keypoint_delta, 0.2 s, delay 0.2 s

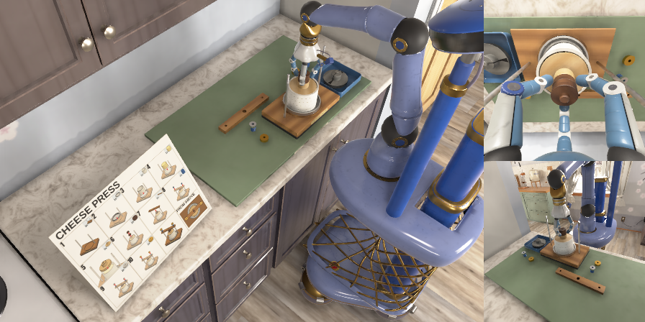R 210 1053 1213, 0 100 0, -96 0 -29, 42, tips 0 -29 146, 25 15 146, -25 15 147. Base. Camera 1231, -1 78 62, 100 1 0

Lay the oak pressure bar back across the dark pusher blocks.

R500497500515500505485500495t500490500i509504500m492505500 B500500500
